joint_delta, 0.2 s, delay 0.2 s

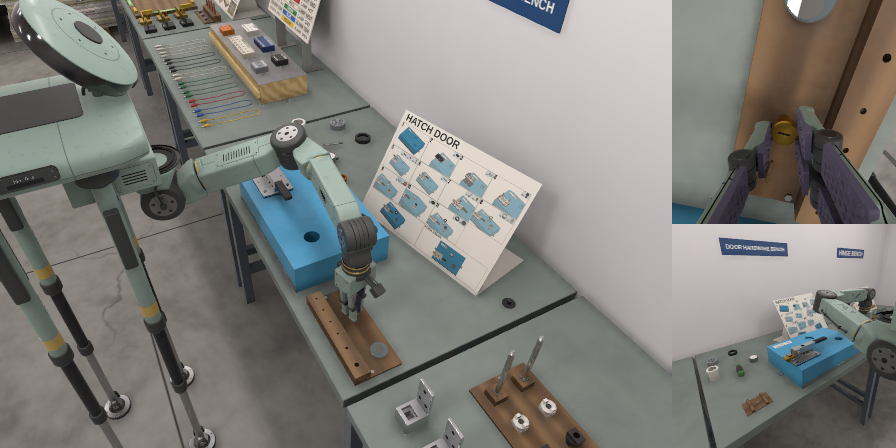R joints 11 106 93 87 74 88 -21, 550 -460 56, 0 0 -100, -97 -25 0, 20. Torso joints 608. Base. Camera 149 -1147 1042, 34 66 -67, 89 -46 0

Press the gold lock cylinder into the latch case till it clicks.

R501513488490487516505492
